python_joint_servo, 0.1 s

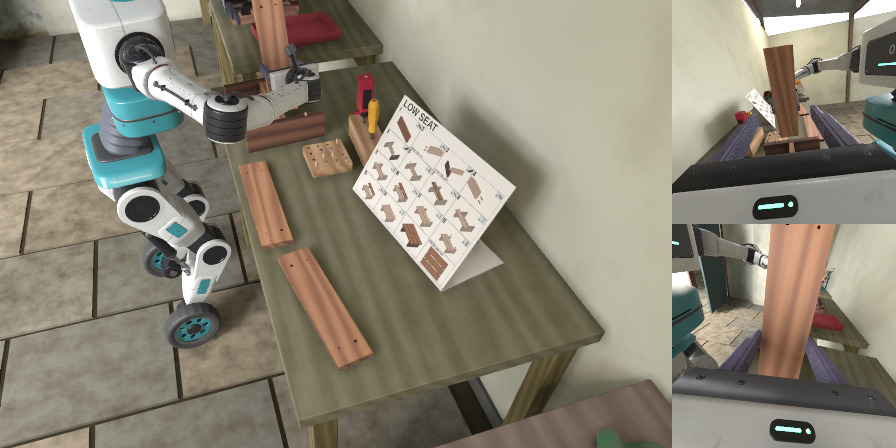R joints 97 75 -110 110 -10 51 -97, 414 -136 249, 5 97 -24, 100 -5 2, 80. L joints 86 62 -97 101 3 57 -103, 432 81 305, -8 -100 0, -100 8 0, 97. Torso joints 332. Base. Camera -66 -1475 998, 32 64 -70, 90 -44 0
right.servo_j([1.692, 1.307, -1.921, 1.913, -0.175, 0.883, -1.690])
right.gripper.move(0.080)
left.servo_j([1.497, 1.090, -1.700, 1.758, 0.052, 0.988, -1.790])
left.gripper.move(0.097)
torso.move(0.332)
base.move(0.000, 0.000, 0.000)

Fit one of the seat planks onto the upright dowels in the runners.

right.servo_j([1.558, 1.211, -1.850, 1.954, 0.020, 0.744, -1.860])
right.gripper.move(0.066)
left.servo_j([1.491, 1.040, -1.693, 1.801, 0.057, 0.892, -1.794])
